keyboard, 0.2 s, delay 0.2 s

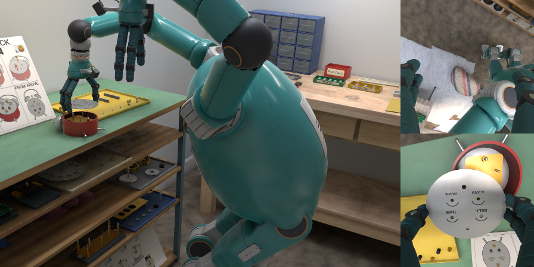R -361 476 1466, -2 100 2, -58 0 -82, 102, tips 0 -63 145, 12 56 146, -12 57 147. L -130 231 991, 0 100 0, 11 0 99, 126, tips 0 75 145, 12 -74 147, -12 -74 147. Base. Camera 559, 2 36 93, 100 -6 0

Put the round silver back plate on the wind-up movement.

R> a1 f2 s7 x14 thumb 0 -1 -1 middle 0 2 -1
